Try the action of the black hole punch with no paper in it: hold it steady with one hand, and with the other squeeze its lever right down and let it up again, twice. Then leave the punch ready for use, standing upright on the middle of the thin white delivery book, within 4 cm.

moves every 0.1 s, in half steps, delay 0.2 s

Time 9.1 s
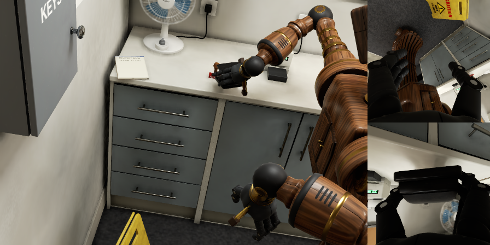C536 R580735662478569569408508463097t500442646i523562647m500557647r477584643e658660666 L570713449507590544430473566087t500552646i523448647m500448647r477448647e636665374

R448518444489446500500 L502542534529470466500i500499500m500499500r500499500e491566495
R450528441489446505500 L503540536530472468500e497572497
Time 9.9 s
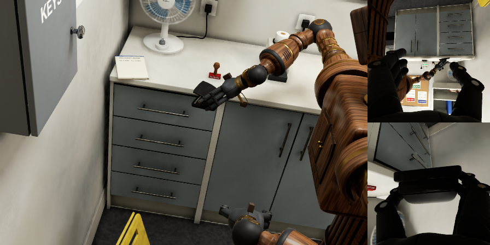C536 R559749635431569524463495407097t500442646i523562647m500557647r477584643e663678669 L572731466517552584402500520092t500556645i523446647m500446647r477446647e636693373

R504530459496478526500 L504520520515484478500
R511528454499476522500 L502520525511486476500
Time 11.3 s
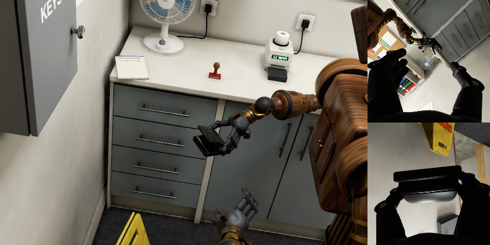C536 R565764586427555459548499413097t500442646i523562647m500557647r477589640e686746637 L569748492518520596433575497092t500556645i523446647m500446647r477446647e638758416

R514488402503444497500 L482528554497500449500
R516488401502444499500 L483526551498500451500
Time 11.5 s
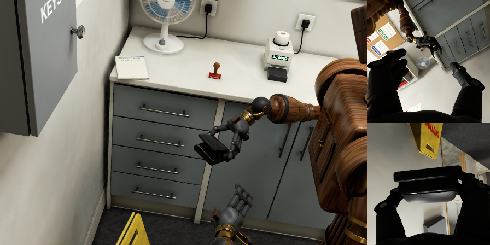C536 R566764575438557446565500424097t500442646i523562647m500557647r477589640e680756626 L567750498521516597450586497092t500556645i523446647m500446647r477446647e635763427

R515488409502446499500 L487522545498500455500
R514488422502454499500 L490518537497500462500
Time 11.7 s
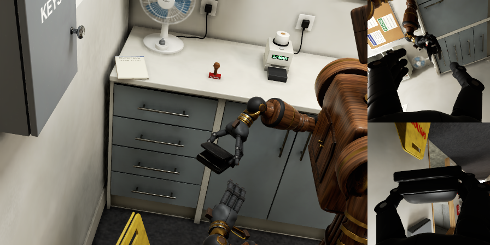C536 R568762564451558435580500440097t500442646i523562647m500557647r477589640e672765611 L565754504524512596468595496092t500556645i523446647m500446647r477446647e633766437

R513490440502464499500 L490514528498500470500
R510492458499474498500 L494510520500500480500
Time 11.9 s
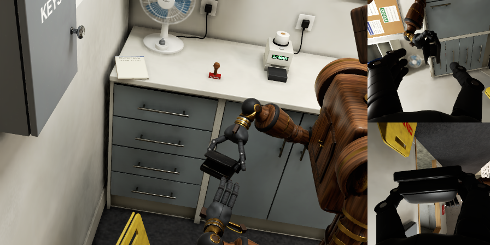C536 R570761554464558427590501456097t500442646i523562647m500557647r477589640e664769597 L563756509526508596484599496092t500556645i523446647m500446647r477446647e632767443

R507494475499484498500 L497506514499500487500
R504494489500492500500
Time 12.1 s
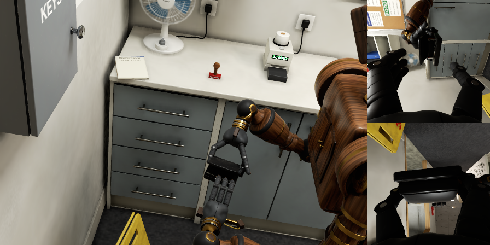C536 R571761548473558423595501468097t500442646i523562647m500557647r477589640e660771589 L562758512527506596495600496092t500556645i523446647m500446647r477446647e631768446

hold
hold
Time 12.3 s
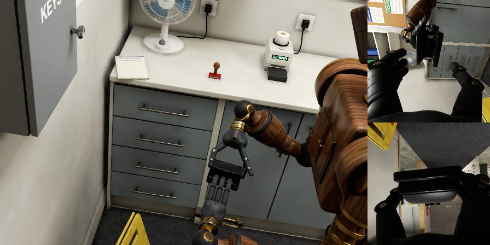C536 R572760546477558422596501472097t500442646i523562647m500557647r477589640e658771587 L562758513527505596499600495092t500556645i523446647m500446647r477446647e631768448

hold
hold
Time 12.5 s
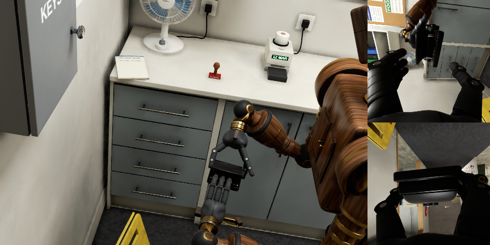C536 R572760546478558422596501473097t500442646i523562647m500557647r477589640e658771587 L562758513527505596498600495092t500556645i523446647m500446647r477446647e631768447

L507500517
L512500534503500501500
L515500546
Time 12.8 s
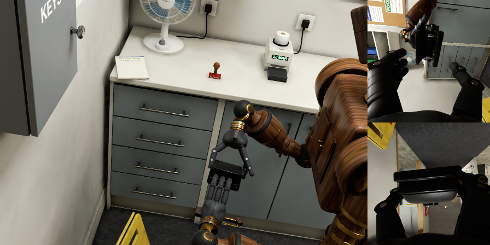C536 R572760546478558422596500473097t500442646i523562647m500557647r477589640e658771587 L562758513527505596498600495092t500556645i523446647m500446647r477446647e631768449

L518500551503500503500t500496500i500504500m500504500r500504500
L519500553t500492500i500503500m500503500r500503500
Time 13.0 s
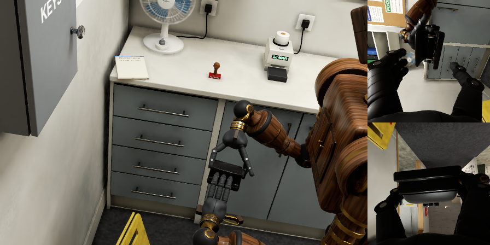C536 R572760546478558422596500473097t500442646i523562647m500557647r477589640e658771587 L564758518527504596498600496092t500556645i523446647m500446647r477446647e633769454

L517502549503500501500t500496500
L515502539t500497500i500505500m500505500r500505500
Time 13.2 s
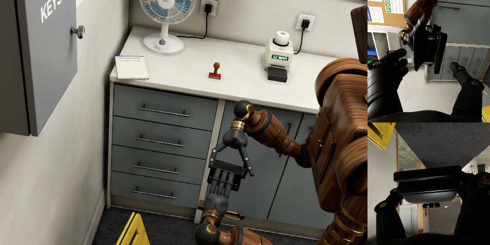C536 R572760546478558422596500473097t500442646i523562647m500557647r477589640e658771587 L566758524527503596497600497089t500554645i523448647m500448647r477448647e635770460

L510500528t500495500i500509500m500509500r500509500
L506498515503500501500t500499500i500502500m500502500r500502500
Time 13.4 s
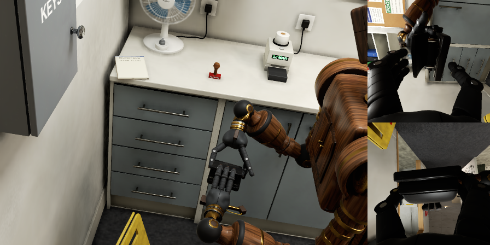C536 R572760546478558422596500473097t500442646i523562647m500557647r477589640e658771587 L567759529527502596497600498084t500551645i523449647m500449647r477449647e637770465

L502500504t500488500i500506500m500506500r500506500
L499502498502500499500t500496500i500505500m500505500r500505500
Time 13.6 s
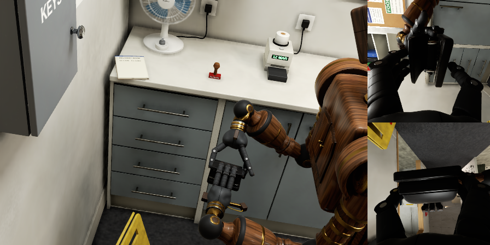C536 R572760546478558422596500473097t500442646i523562647m500557647r477589640e658771587 L568759532527502596497600499078t500549645i523454647m500454647r477454647e637770467

L501502497504500498500t500491500i500509500m500509500r500509500
L501504497508500499500t500493500i500505500m500505500r500505500
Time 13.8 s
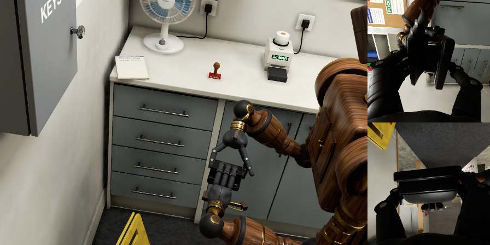C536 R572760546478558422596500473097t500442646i523562647m500557647r477589640e658771587 L568759532527501596497600500073t500546645i523455647m500455647r477455647e637770467

L501506497510500498500t500499500i500501500m500501500r500501500
L500508496509500496500t500486498i500507499m500507499r500506499
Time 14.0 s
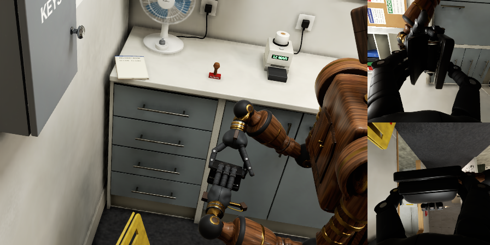C536 R572760546478558422596500473097t500442646i523562647m500557647r477589640e658771587 L568759532527499596497600502068t500544645i523459647m500459647r477459647e638770467

L500508496510500498500t500473494i500514498m500514498r500514498
L500506496510500498500t500464490i500520497m500520497r500520497
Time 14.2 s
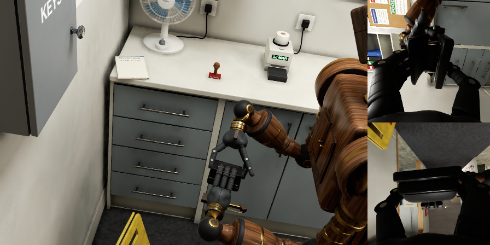C536 R572760546478558422596500473097t500442646i523562647m500557647r477589640e658771587 L568760531527495596498600506067t500543645i523459647m500459647r477459647e638770466

Ri500464500 L500506496508502499500t500469491i500518497m500518497r500518497
Lt500468489i500523495m500523495r500523495
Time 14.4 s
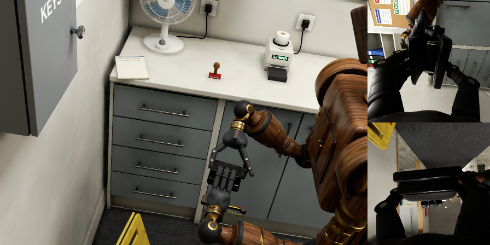C536 R572760545478558422596500473097t500442646i523562647m500557647r477589640e658771586 L568761531527491596499600509055t500536644i523463646m500463646r477463646e638770466

L499500498502500499500t500470489i500522495m500522495r500522495
hold
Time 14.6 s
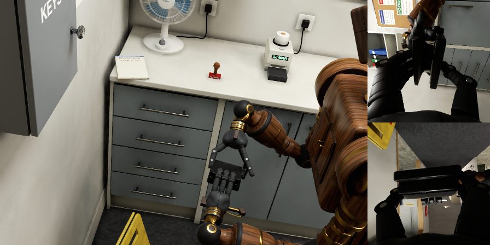C536 R572760545478558422596500473097t500442646i523562647m500557647r477589640e658771586 L568761531527489596500599512048t500531644i523466646m500466646r477466646e638770466

Lt500471490i500520496m500520496r500520496
L502498499498500501500t500478493i500514497m500514497r500514497
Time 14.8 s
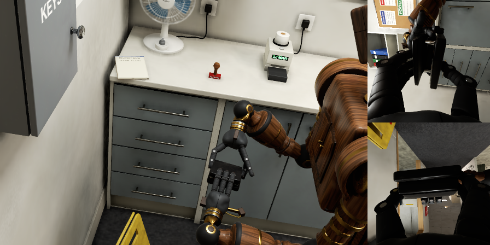C536 R572760545478558422596500473097t500442646i523562647m500557647r477589640e658771587 L568761531527488596500599512047t500532644i523467646m500468646r477468646e638770466

L502494499492500501500t500492498i500505499m500505499r500505499
L503488501486500504500t500501500i500499500m500499500r500499500
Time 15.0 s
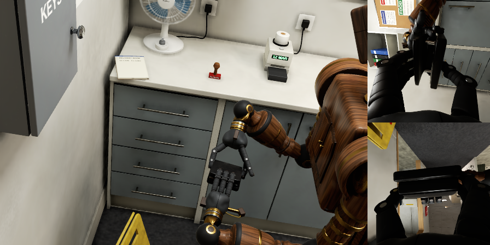C536 R572760545478558422596500473097t500442646i523562647m500557647r477589640e658771587 L568761531527488596500599512047t500532644i523468646m500468646r477468646e638770466

L502484504481500506500t500501500i500498500m500498500r500498500
L502486506481500506500
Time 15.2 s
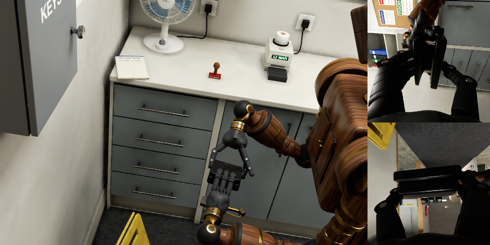C536 R572760546478558422596500473097t500442646i523562647m500557647r477589640e658771587 L568761531527492596500600508049t500534644i523467646m500467646r477467646e638770466

L502490506488500503500t500496500i500501500m500501500r500501500
L502496504494500501500t500500499i500496500m500496500r500496500
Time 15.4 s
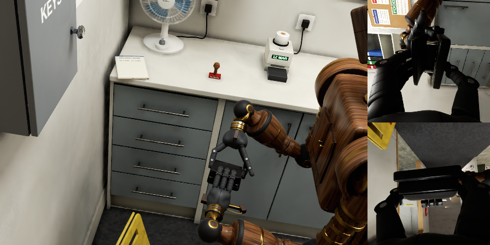C536 R572760546478558422596500473097t500442646i523562647m500557647r477589640e658771587 L568759531527500596497600501060t500540645i523463647m500463647r477463647e637770467

L501498502498500501500t500506500i500490500m500490500r500490500
Lt500506500i500489500m500489500r500489500
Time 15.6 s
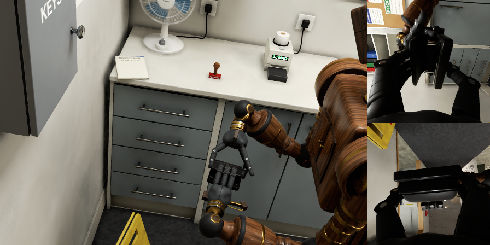C536 R572760546478558422596500473097t500442646i523562647m500557647r477589640e658771588 L568759532527503596496600497062t500542645i523462647m500462647r477462647e637770467

Lt500506500
Li500499500m500499500r500498500
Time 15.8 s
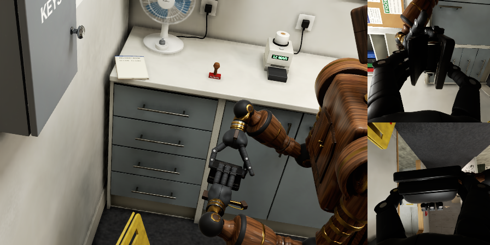C536 R572760546478558422596500473097t500442646i523562647m500557647r477589640e658771587 L568759532527504596496600497071t500545644i523456647m500456647r477457647e637770467

Lt500495500i500504500m500504500r500504500
L501500497502500499500t500494500
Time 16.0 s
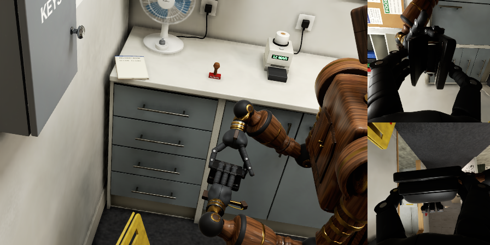C536 R572760546478558422596500473097t500442646i523562647m500557647r477589640e658771587 L568759532527504596496600497079t500548645i523451647m500451647r477452647e637770467

L501502497506500498500i500508500m500508500r500508500
L501504497508500499500t500501500i500505500m500505500r500505500
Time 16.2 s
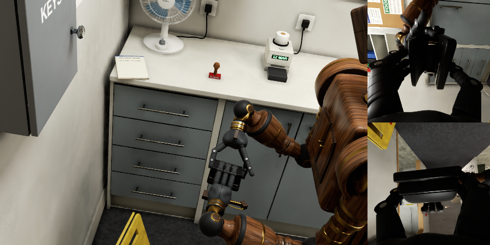C536 R572760546478558422596500473097t500442646i523562647m500557647r477589640e658771587 L568758532527504596496600497076t500547645i523453647m500454647r477454647e637770467

L498506496508500499500i500508500m500508500r500508500
L498506496508500499500i500505500m500505500r500505500
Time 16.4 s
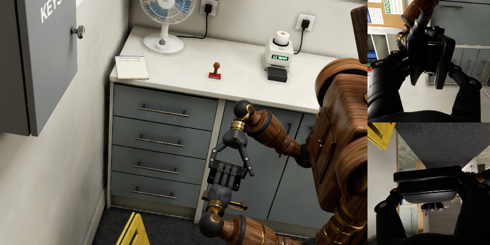C536 R572760546478558422596500473097t500442646i523562647m500557647r477589640e658771587 L568759532527501596497600500070t500544645i523457647m500457647r477457647e637770467

L500506496510500498500t500499500i500500499m500500499r500500499
L501508497509500496500t500485499i500505499m500505499r500505499
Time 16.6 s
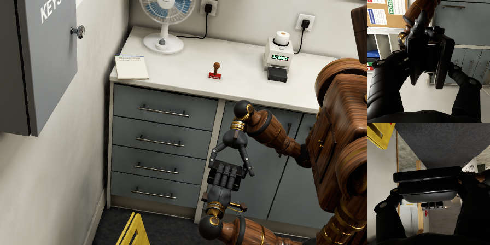C536 R572760546478558422596500473097t500442646i523562647m500557647r477589640e658771587 L568759531527498596498600503069t500546645i523459647m500460647r477460647e637770466

L501506497507500497500t500471495i500513498m500513498r500512498
L501506497508500499500t500463490i500519497m500519497r500519497
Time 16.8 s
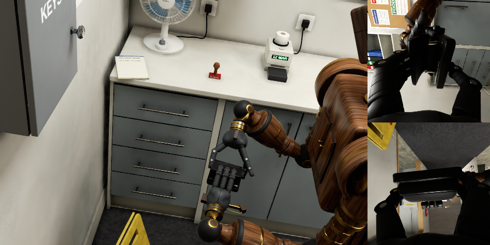C536 R572760546478559422596500473097t500442646i523562647m500556647r477589640e658771587 L568760531527494596499600507069t500546645i523460647m500460647r477460647e638770466

L501504497508500499500t500468491i500518497m500518497r500519497
L499502498t500468489i500523495m500523495r500523495
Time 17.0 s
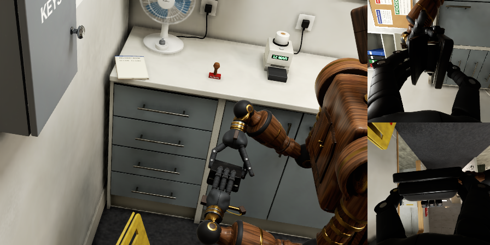C536 R572760546478558422596500473097t500442646i523562647m500556647r477589640e658771587 L568761531527491596500600509056t500537644i523463646m500463646r477463646e638770466

Lt500470489i500522495m500523495r500523495
Lt500470490m500522496r500522496
